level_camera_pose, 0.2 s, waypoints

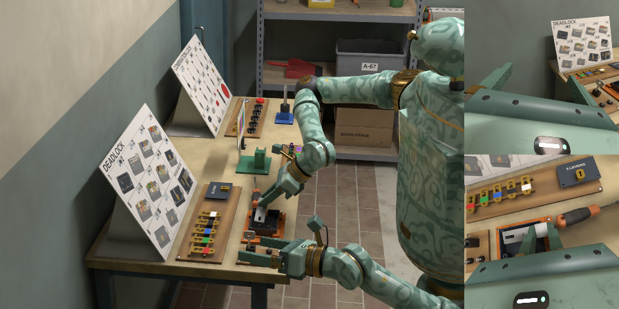R 85 912 1563, -68 73 11, 15 -1 99, 23. L 45 787 1145, -91 7 41, 41 30 86, 110. Base. Camera 966, 0 44 90, 100 1 0
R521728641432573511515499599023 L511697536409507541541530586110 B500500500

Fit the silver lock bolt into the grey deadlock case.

R521729641433573511516499599013
